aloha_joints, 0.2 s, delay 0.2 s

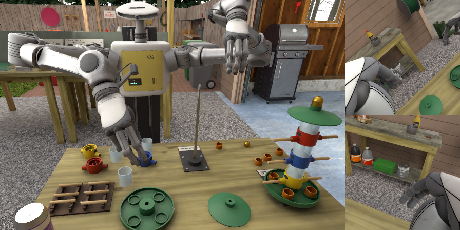R joints 94 50 -87 94 68 -46 88, 785 -55 223, 3 42 -91, 100 -5 1, 82, tips 11 3 134, 26 100 135, 6 101 135, -11 43 71. L joints 75 69 -33 118 80 -90 47, 624 241 386, 7 -5 -100, -96 28 -8, 104, tips 9 10 133, 25 -112 135, 7 -113 135, -11 -113 131. Torso joints 574. Base. Camera 1238 -66 513, -89 19 -41, 20 98 1
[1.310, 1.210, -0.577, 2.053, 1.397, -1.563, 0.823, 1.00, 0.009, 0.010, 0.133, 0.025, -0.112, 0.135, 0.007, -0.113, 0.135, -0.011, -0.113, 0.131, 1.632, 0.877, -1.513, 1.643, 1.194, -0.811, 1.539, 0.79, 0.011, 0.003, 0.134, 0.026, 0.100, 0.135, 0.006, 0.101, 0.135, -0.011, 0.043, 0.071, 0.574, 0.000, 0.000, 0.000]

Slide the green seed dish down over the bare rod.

[1.051, 1.427, -0.326, 2.024, 1.681, -1.356, 0.365, 1.00, 0.009, 0.010, 0.133, 0.025, -0.112, 0.135, 0.007, -0.113, 0.135, -0.011, -0.113, 0.131, 1.476, 0.849, -1.553, 1.635, 0.987, -0.716, 1.631, 0.61, 0.012, 0.012, 0.134, 0.026, 0.090, 0.136, 0.006, 0.090, 0.135, -0.011, 0.043, 0.072, 0.574, 0.000, 0.000, 0.000]
